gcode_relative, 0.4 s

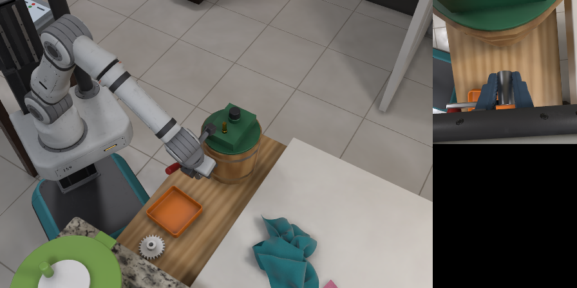R 521 276 144, -14 31 -94, 92 39 -1, 20. Camera 1208 -97 1306, -51 31 -80, 54 84 -2

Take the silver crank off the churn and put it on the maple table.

G91 G1 X3.1 Y8.4 Z-57.0 A17.4 B6.1 C-25.4 S0.3
